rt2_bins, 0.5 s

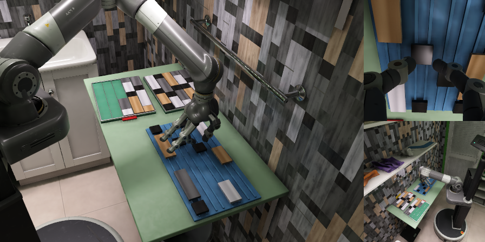R 519 -285 64, -1 1 -100, -92 38 1, 26, tips 0 -26 176, 30 123 159, 0 23 178, -30 125 157. Base. Camera -162 -827 818, 58 53 -62, 70 -72 3

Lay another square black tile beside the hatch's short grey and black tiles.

0 128 127 120 127 128 127 211 128 128 128 128 128 128 128 128 128 128 128 128 128 128 128
